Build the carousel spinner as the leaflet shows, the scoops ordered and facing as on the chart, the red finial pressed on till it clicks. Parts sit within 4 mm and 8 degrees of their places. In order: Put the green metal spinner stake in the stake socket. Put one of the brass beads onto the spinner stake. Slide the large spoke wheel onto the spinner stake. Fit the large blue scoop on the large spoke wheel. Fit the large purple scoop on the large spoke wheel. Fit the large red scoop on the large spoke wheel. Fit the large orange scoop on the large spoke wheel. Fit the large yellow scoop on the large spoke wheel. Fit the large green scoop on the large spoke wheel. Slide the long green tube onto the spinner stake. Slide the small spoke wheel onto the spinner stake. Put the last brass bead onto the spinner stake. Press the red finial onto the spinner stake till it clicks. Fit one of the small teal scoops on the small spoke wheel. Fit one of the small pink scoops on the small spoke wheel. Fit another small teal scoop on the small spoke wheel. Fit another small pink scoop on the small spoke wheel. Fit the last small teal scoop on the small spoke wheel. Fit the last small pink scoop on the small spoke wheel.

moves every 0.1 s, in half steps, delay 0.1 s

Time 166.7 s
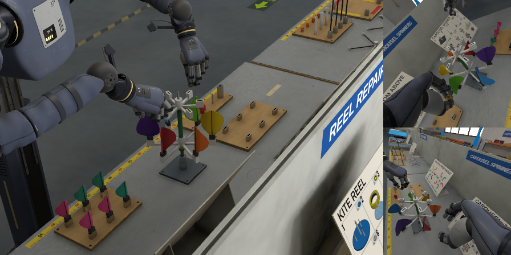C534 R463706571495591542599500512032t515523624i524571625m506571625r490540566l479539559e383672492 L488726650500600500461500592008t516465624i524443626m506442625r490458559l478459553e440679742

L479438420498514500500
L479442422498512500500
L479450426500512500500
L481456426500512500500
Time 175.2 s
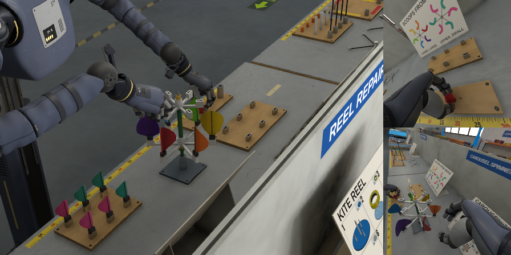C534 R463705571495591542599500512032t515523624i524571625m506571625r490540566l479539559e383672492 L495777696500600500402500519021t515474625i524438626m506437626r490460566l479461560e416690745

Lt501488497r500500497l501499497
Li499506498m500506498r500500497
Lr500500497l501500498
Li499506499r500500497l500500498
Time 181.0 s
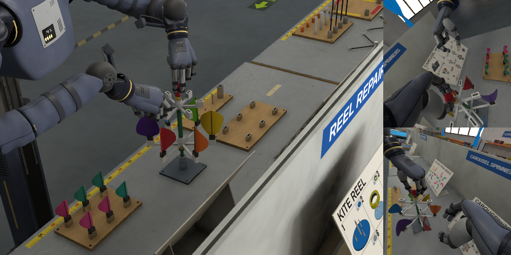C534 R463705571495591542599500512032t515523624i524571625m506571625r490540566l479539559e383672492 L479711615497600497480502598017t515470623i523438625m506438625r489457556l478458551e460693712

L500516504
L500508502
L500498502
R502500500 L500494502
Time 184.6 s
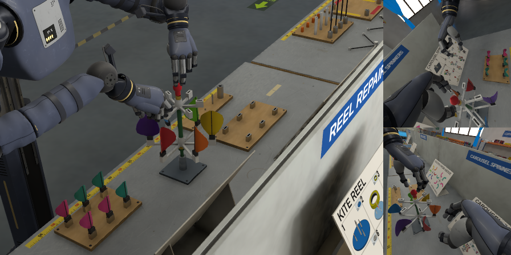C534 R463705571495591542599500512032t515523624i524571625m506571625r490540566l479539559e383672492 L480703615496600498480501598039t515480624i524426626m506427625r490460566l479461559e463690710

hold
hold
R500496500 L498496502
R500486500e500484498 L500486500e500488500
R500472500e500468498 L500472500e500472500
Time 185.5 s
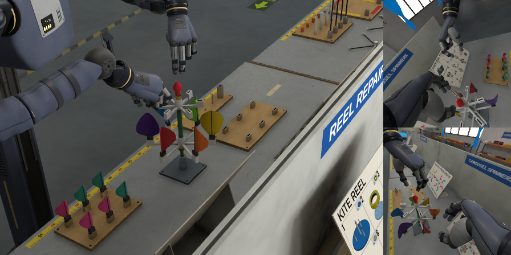C534 R463695571495591542599500512032t515523624i524571625m506571625r490540566l479539559e383664492 L479692615496600498480501598039t515480624i524426626m506427625r490460566l479461560e464682710

R500458500e500456500 L500458500e500456502
R500458502e500458500 L500458500e500458500
R500458500e500458500 L500456502e500458500
R500458500e500458500 L500458500e500458500
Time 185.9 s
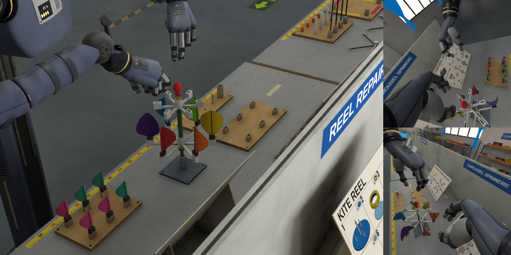C534 R463685571495591542599500512032t515523624i524571625m506571625r490540566l479539559e383654492 L480683616496600498480501598039t515480624i524426626m506427625r490460566l479461560e464672709

R500458500e498458500 L500460500e500458500
R500460500e498460500 L500462500e498458502
R500470500e498462500 L500468500e494462504
R500484500e498476500 L498484500e496478502
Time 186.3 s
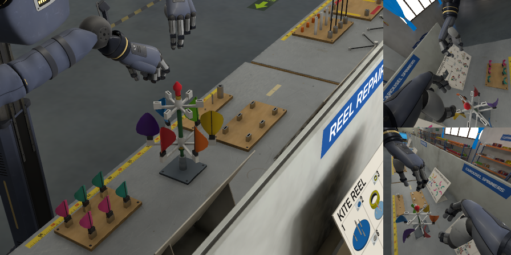C534 R463677571495591542599500512032t515523624i524571625m506571625r490540566l479539559e383645492 L480674616496600498480501598039t515480624i524426626m506427625r490460566l479461560e464663710

hold
R500500500 L500500500
hold
hold
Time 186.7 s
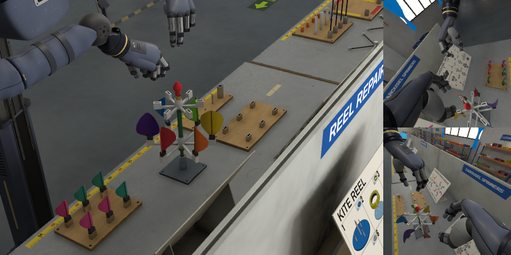C534 R463676571495591542599500512032t515523624i524571625m506571625r490540566l479539559e383642492 L480673616496600498480501598039t515480624i524426626m506427625r490460566l479461560e463660710

R498500500t500501500 L498500502i500501500m500501500
R494512502498504500500t500505500i500496500m500496500 L494506506500498500500t500497500i500502500
R490528502496508500500 L490516514498492502500t501489499i500506499m500505499r500499498l500500498
R482548502494512502500t499504500i500496500m500496500 L480536526496484506500t500497500i500502500m500502500r500499500l501500500
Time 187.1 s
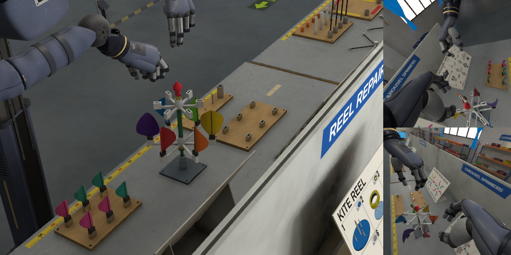C534 R463678571496591541599500510028t516526624i524569625m506569625r490540566l479539559e382642492 L479674616496600498479501598036t515479624i524428625m506428625r490460566l479461560e463660711

R478564502490516502500t499504500i500495500m500496500 L470554540492476508500t501490498i499506499m500506498r500500498l501500498
R474576504486518502500m500496500 L465564548492472508500t499504501i500499501m500499501r500500501l500500501
R470582506486520502500t500502500i500499500m500499500 L463566550492470510500i500499500
R470588504486524504500t501506498i499498499m500498499r500500498l500500499 L463568550492470510500m500497501
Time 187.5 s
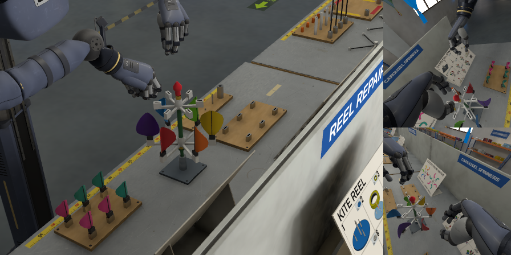C534 R458692571499594534600502498018t515530624i524563625m506564625r490540566l479539559e380648494 L473686625491599492461504592027t516473624i523431625m506431625r490460565l479461559e452663723

R468594504486524504500t500501500i500499500m500499500r499500500l500500501 L463568548492470510500
R470596502484524502500t501504499i500497500m500498500r500500499l500500499e490554530 L463568548492470510500
R470596502484524502500t501507498i500496499m500496499r500500497l500500497 L463570550492470510500
R470592504484524504500t500498500i500501500m500501500r500500501l501500500 L461572552492470510500
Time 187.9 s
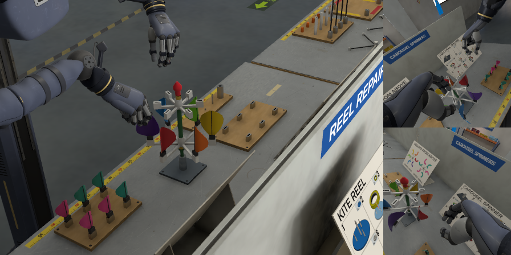C534 R451713571501597524598504480013t515534623i524561625m506562625r490540565l479539559e377659499 L465701635486598483441505581033t515477625i523430625m506429625r490459566l478461560e435661738

R470590504484522504500i500502501m500501501l500500501 L459574554492468510500
R474590504484522502500t499495502r500500502 L459574554492468510500
R472592504486524502500l500500501e492550544 L461572550492470510500
R472594504486524502500 L461570550492470510500
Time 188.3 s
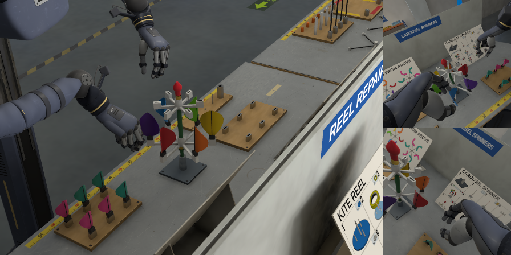C534 R445733572502599513593503463016t515532624i524563626m506563625r490540566l478539559e374672508 L456716647483595473424505565033t515477625i523430625m506429625r490459566l478461560e419654748

R474596502484524504500 L461570548492470510500e408506505
R476590502486522504500 L463568548494472510500e406512497
R482576502488516502500 L464562544494474508500e416512493
R490552502492510500500 L474546532496480506500e440508493
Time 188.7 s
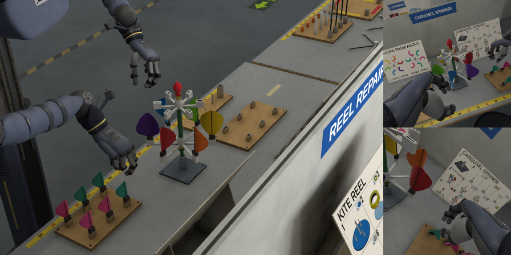C534 R440752572500600503585501448016t515532624i524562626m506562625r490540566l479539560e373682519 L448731657483592464412502547033t515477625i523430625m506429625r490459566l478461560e401655750

R496528500 L484526518498488504500
R500512500 L494512508
hold
hold
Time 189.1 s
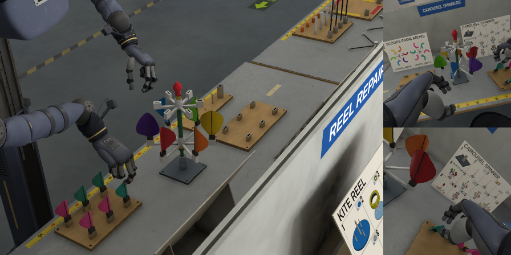C534 R439758572501600500583500445016t515532625i524562626m506562625r490540566l479539560e373685523 L445736660484591461408501540033t515477625i523430625m506429625r490459566l478461560e392656749

R500498500
hold
hold
L502498498
hold
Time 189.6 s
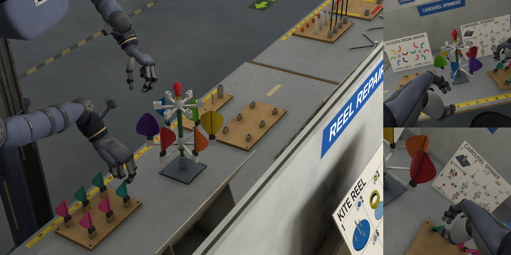C534 R439758572501600500584500445016t515532625i524562626m506562625r490540566l479539560e373685523 L445736660484591461408500540033t515477625i523430625m506429625r490459566l478461560e392656749

L500500498
hold
hold
hold
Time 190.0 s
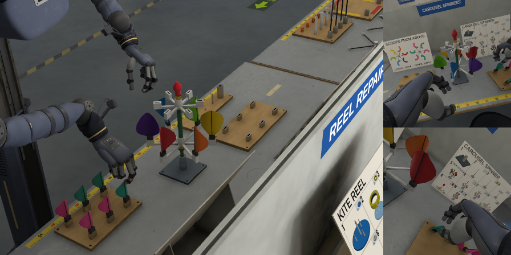C534 R439758572501600500584500445016t515532625i524562626m506562625r490540566l479539560e373685523 L445736660484591461408500540033t515477625i523430625m506429625r490459566l478461560e392656749

R500510498
R498522498500502500500
R498536498
R498542496
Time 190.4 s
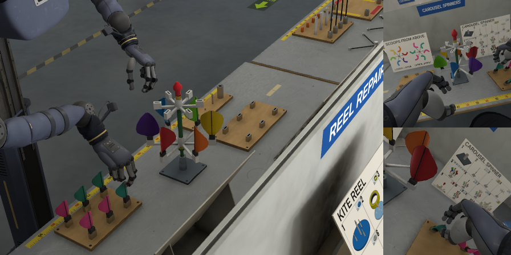C534 R439761572500600500583500444016t515532625i524562626m506562625r490540566l479539560e373685524 L445736660484591461408500540033t515477625i523430625m506429625r490459566l478461560e392656748

R500534498
R500520500
R500510500
hold
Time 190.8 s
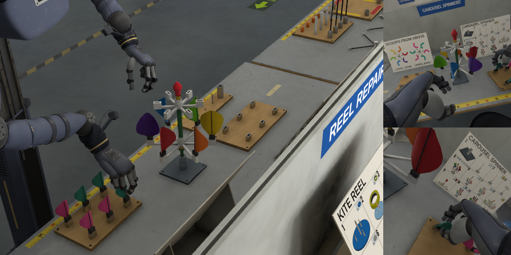C534 R439768572500600500583500444016t515532625i524562626m506562625r490540566l479539560e372687526 L445736660484591461408500540033t515477625i523430625m506429625r490459566l478461560e392656748

hold
Rt500505500i500495500m500496500
Ri500494500m500495500
Rt500505500i500493500m500495500
Rt500505500i500493500m500495500
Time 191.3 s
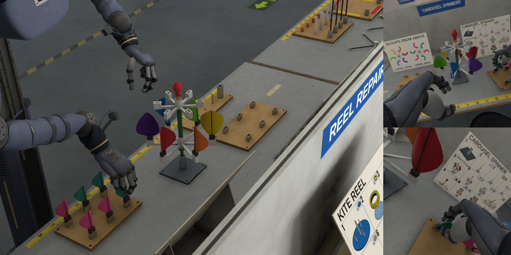C534 R439768572501600500583500444009t515535625i524559626m506559625r490540566l479539560e372687527 L445736660484591461408500540033t515477625i523430625m506429625r490459566l478461560e392656748

Rt500505500i500493500m500495500
Rt500505500m500495500
Rt500503499i499496499m500498499
Rt501507497i499495498m500498498r500500499l500500499
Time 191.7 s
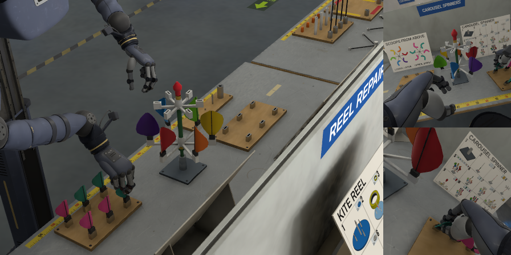C534 R439768572501600500583500444000t515540625i524552626m506554626r490540566l479539560e372687527 L445736660484591461408500540033t515477625i523430625m506429625r490459566l478461560e392656748

Rt501511495i498493497m500496497r500500497l501500497
Rt501512496
Rt501511496r500500497l501501497
R500498500t502512496i498492497m499495498r500500497l501500497
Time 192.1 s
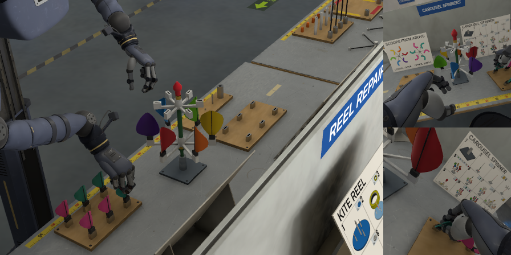C534 R439768572501600500583500444000t515541624i524551626m507553624r490540563l479539557e372687527 L445736660484591461408500540033t515477625i523430625m506429625r490459566l478461560e392656748

R500490500t502515494i497491496m499494497r500500497l500500498
R500478500r500500497l500500498e506494490
R502458502t502516494i497491496r500500497l500500498e506490484
R504440506l500501498e506488484
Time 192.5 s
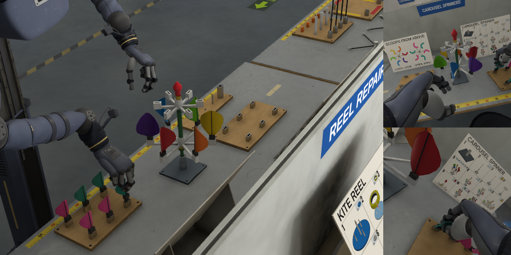C534 R439765572500600500583500444000t515542624i524551625m506552624r490540560l479539554e373687525 L445736660484591461408500540033t515477625i523430625m506429625r490459566l478461560e392656748

R512424512498498500500
R520416520498498498500r500501498l500501499
R528412528498498498500
R534412534498496498500e540500512
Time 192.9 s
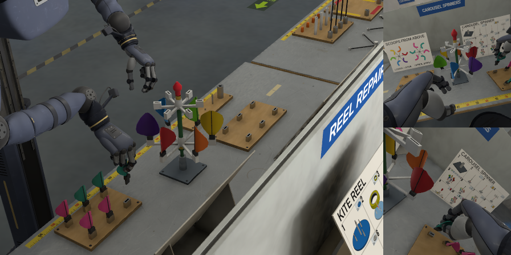C534 R442748575502600500584498445000t515542624i524551625m506552624r490540557l479541552e375685523 L445736660484591461408500540033t515477625i523430625m506429625r490459566l478461560e392656748

R538412538498496498500r499502499l500501499e550502517
R540412542e556504525
R542414542498498498500e558504533
R544416544498496496500e562502537
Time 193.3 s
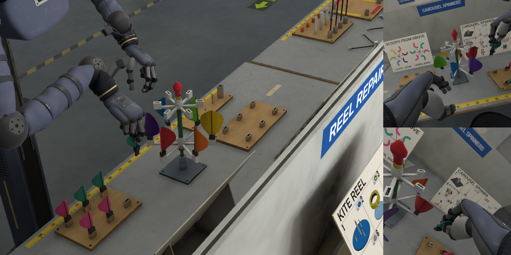C534 R451729583503600499585497447000t515542624i524551625m506552624r490542556l478542551e385685527 L445736660484591461408500540033t515477625i523430625m506429625r490459566l478461560e392656748

R545418546e566498543
R547420547498498498500e571494549
R551424549498496498500
R553432551498496498500
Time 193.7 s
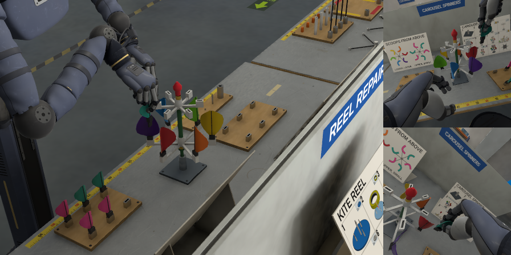C534 R461711593505600497586494449000t515542624i524551625m506552624r490542556l478542551e399685536 L445736660484591461408500540033t515477625i523430625m506429625r490459566l478461560e392656748

R547456547498498498500
R538482538500498496500
R524504522
R510512510
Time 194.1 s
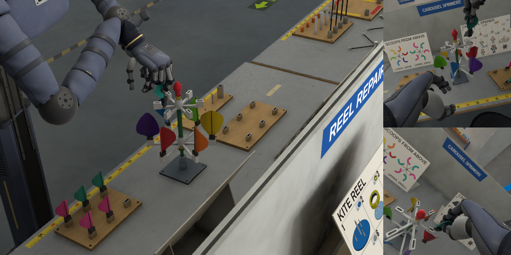C534 R471703602507600496587492451000t515542624i524551625m506552624r490542556l478542551e411683546 L445736660484591461408500540033t515477625i523430625m506429625r490459566l478461560e392656748

R502512502500500500500
R500504500
hold
hold
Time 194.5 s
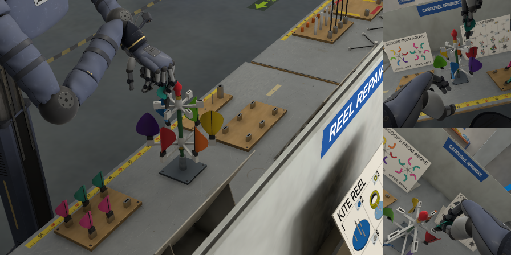C534 R471705603507600496587492451000t515542624i524551625m506552624r490542556l478542551e411683548 L445736660484591461408500540033t515477625i523430625m506429625r490459566l478461560e392656748

R500502500500502500500
R498506498500504500500
R498510498500506500500
R498512498500506500500
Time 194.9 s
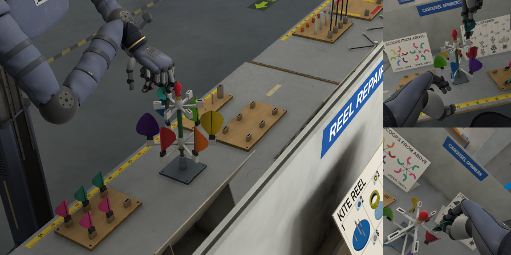C534 R471706603507600496586492449000t515542624i524551625m506552624r490542556l478542551e411683548 L445736660484591461408500540033t515477625i523430625m506429625r490459566l478461560e392656748

R500512500500504500500
R500514500
R500518500e498502496
R500520500e498502496
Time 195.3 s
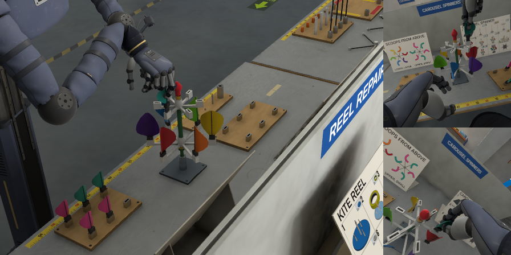C534 R471709603507600496584492447000t515542624i524551625m506552624r490542556l478542551e410684549 L445736660484591461408500540033t515477625i523430625m506429625r490459566l478461560e392656748

R500518500e496502498
R500514500
R500508500
hold
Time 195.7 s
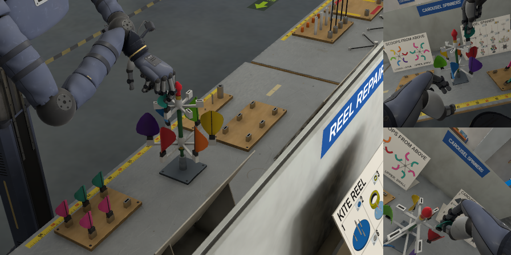C534 R471712603507600496584492447000t515542624i524551625m506552624r490542556l478542551e409684548 L445736660484591461408500540033t515477625i523430625m506429625r490459566l478461560e392656749

hold
hold
R502500498502494500500
R506500496502488500500t504515494i497490496m500495498r500501499
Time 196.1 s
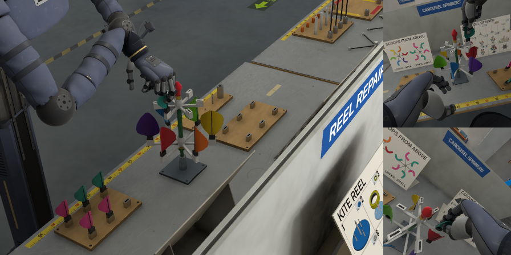C534 R471713603507600496585492447000t515542624i524551625m506552624r490542556l478542551e409684548 L445736660484591461408500540033t515477625i523430625m506429625r490459566l478461560e392656748

R510498494500478500500
R514498494500470500500
R516500492500468500500
R516500494500468500500
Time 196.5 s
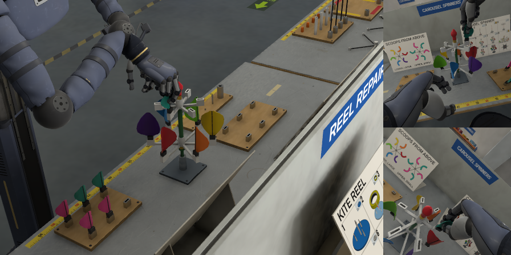C534 R474713602507600498593493463000t515542624i524551626m507553625r490543556l478542551e408683543 L445736660484591461408500540033t515477625i523430625m506429625r490459566l478461560e392656748

R516498496500468500500e504480462
R516498496500468500500e506478462
R518500496502466500500e504476462
R518500498502464500500
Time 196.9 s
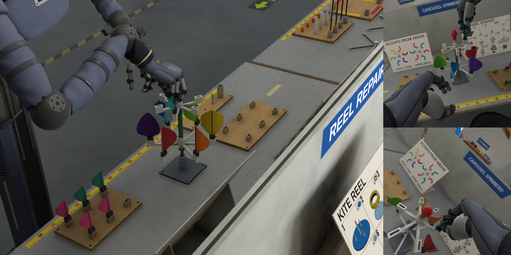C534 R477712601507600499599493487000t515542624i524551626m507553625r490543556l478542551e409679535 L445736660484591461408500540033t515477625i523430625m506429625r490459566l478461560e392656749

R518500500500466498500
R518500500500468498500
R518498502502468500500
R518498502500468500500
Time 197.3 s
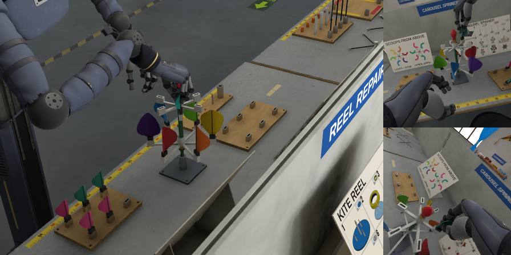C534 R481713600508600501599492512000t515542624i524551626m507553625r490543556l478542551e410674529 L445736660484591461408500540033t515477625i523430625m506429625r490459566l478461560e392656748

R516498504500468500500
R516500504500470500500
R512500504502476500500
R508500502502482500500
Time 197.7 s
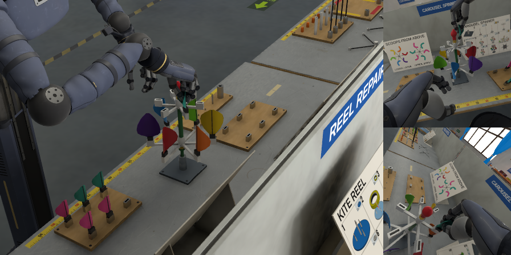C534 R485712601507600503594492534000t515542624i524551626m507553625r490543556l478542551e412669525 L445736660484591461408500540033t515477625i523430625m506429625r490459566l478461560e392656748

hold
hold
R500498500500500500500
hold
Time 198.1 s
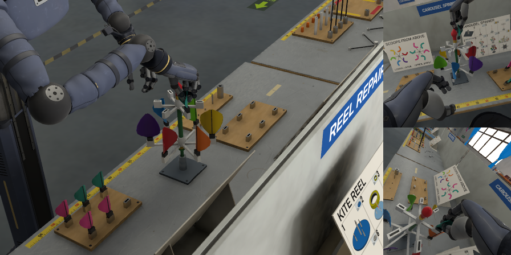C534 R485712602507600504591492540000t515542624i524551626m507553625r490543556l478542551e413667524 L445736660484591461408500540033t515477625i523430625m506429625r490459566l478461560e392656748

hold
Rt502512496i498492497m499496498
Rt501504499i499497499m500498499
Rt500499500i500501500m500501500
Rt500498500i500502500m500502500
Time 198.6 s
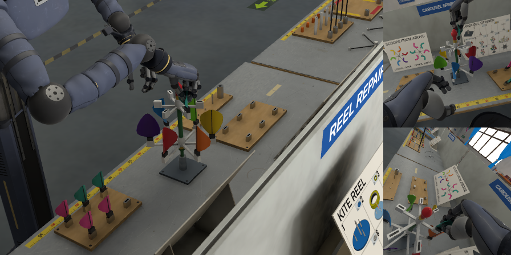C534 R486712602507600504591492540000t515541624i524552626m506553625r490543556l478542551e413667524 L445736660484591461408500540033t515477625i523430625m506429625r490459566l478461560e392656748

Rt500497500i500503500m500504500
Rt500496500i500504500m500504500
Rt500491500i500512500m500508500r500498504l500498504
Ri500509500m500507500r500499503l500499503
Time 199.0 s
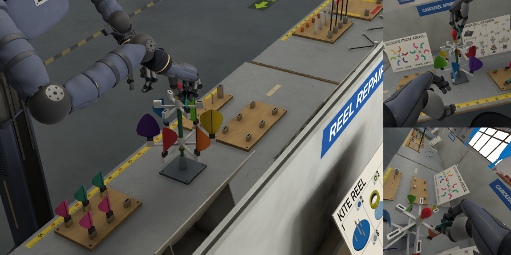C534 R486712602507600504591492540004t515537624i524556626m506557625r490543556l478542551e413667524 L445736660484591461408500540033t515477625i523430625m506429625r490459566l478461560e392656748

Rr500498507l501498506
Rr500499504
Rl500500503
R500494500r500500502l500500502
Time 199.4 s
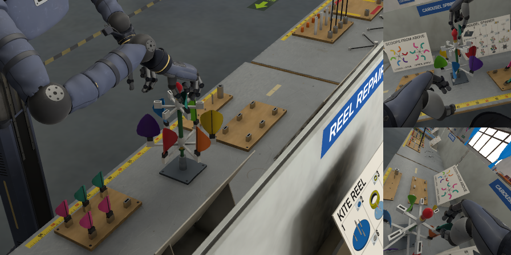C534 R486712602507600504591492540018t515530624i524564626m506563625r490540562l479539557e413667524 L445736660484591461408500540033t515477625i523430625m506429625r490459566l478461560e392656748

R498486500i500498499m500501500r500500504l500500502
R496470498t501505499i500496499m500499500r500500502l501500501e510484492
R494456496500502500500t500501500i500499500r500500502l501500501
R486446488500508502500t500503500i500499500
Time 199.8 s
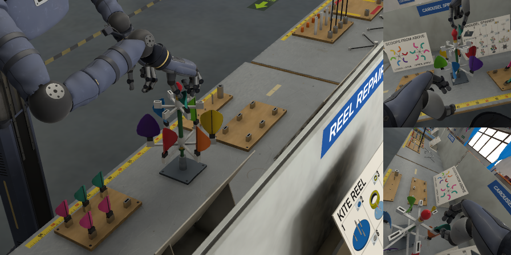C534 R485708602507600504591492540015t515532624i524561625m506563625r490540565l479539559e414666523 L445736660484591461408500540033t515477625i523430625m506429625r490459566l478461560e392656748

R474448480500512502500t501507498i499497499m500496499r500500498l500500498
R458466466500520502500t500499500i500501500m500500501r500500501l500500501
R443490453500526502500t500497501r500500501l500500501
R435516447500526502500l500500501
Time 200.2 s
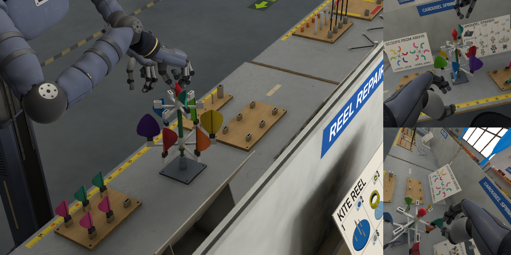C534 R478699596506600503596493528011t515535623i523561625m506561625r490540565l479539559e412664519 L445736660484591461408500540033t515477625i523430625m506429625r490459566l478461560e392656749

R435536449500526502500e438514469
R435550449500528504500
R435558447498530504500
R435564447498530504500
